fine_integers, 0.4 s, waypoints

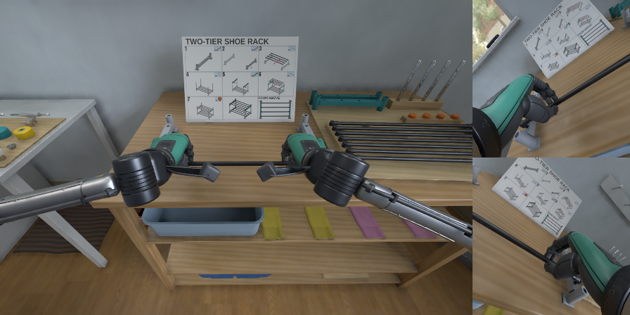R 571 -134 61, 43 0 -91, 91 0 43, 7, tips 15 36 124, 25 57 125, 7 58 124, -10 43 56, -22 42 51. L 570 128 62, 43 0 -90, -90 0 -43, 7, tips 15 -35 124, 23 -56 125, 6 -57 125, -10 -43 56, -22 -41 51. Base. Head 0 27. Camera 198 0 402, 75 0 -66, 0 -100 0
57069,-13406,6140,19824,19755,4433,697,1490,3559,12397,2456,5726,12515,662,5786,12443,-1023,4349,5601,-2181,4160,5078,57013,12769,6238,-19750,19776,-4454,690,1460,-3464,12384,2343,-5639,12519,587,-5669,12483,-989,-4282,5621,-2180,-4148,5107,0,0,0,14,4710

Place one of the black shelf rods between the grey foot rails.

57115,-13409,5141,19844,19829,4353,816,1501,3433,12408,2464,5849,12535,670,5903,12455,-1036,4375,5591,-2137,4160,5069,57001,12775,5235,-19782,19837,-4371,805,1460,-3348,12392,2345,-5769,12543,591,-5787,12498,-1000,-4306,5611,-2120,-4064,5172,1,-10,-1,18,4713
